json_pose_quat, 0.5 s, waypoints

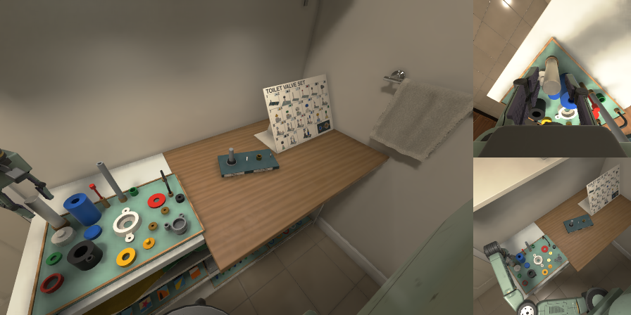R 766 267 934, 0 0 -100, 67 -74 0, 45. Base. Camera 228 -44 1342, 65 -40 -64, -52 -85 0
{"arm": {"position": [0.766, 0.267, 0.934], "rotation": [0.002, -0.933, -0.360, -0.002], "gripper": 0.045}, "base": [0.000, 0.000, 0.000]}

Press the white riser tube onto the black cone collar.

{"arm": {"position": [0.766, 0.267, 0.933], "rotation": [-0.001, -0.933, -0.361, 0.000], "gripper": 0.015}}
